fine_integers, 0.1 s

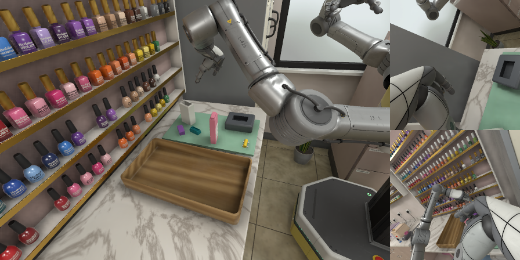R 332 14 437, -17 90 -40, 98 18 -1, 104, tips 9 -10 133, 25 112 135, 7 113 135, -11 113 131. L 739 240 260, 45 -12 -89, 25 97 0, 51, tips 11 -5 134, 16 -98 136, 6 -47 80, -11 -44 71. Base. Camera 411 856 534, 44 -67 -60, -86 -50 -9
33186,1450,43704,-13410,-16047,-8714,10370,876,-996,13307,2490,11226,13492,654,11269,13534,-1139,11309,13134,73883,23978,25991,3408,26433,-822,5099,1111,-509,13421,1625,-9770,13567,647,-4686,8029,-1060,-4356,7123,0,0,0

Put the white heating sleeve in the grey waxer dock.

33189,1444,43704,-13412,-16060,-8719,10370,877,-993,13308,2491,11221,13493,655,11266,13535,-1140,11305,13136,74314,23850,25585,3034,26549,-882,4984,1111,-609,13421,1625,-9570,13567,646,-4662,8076,-1059,-4355,7132,27,-9,0
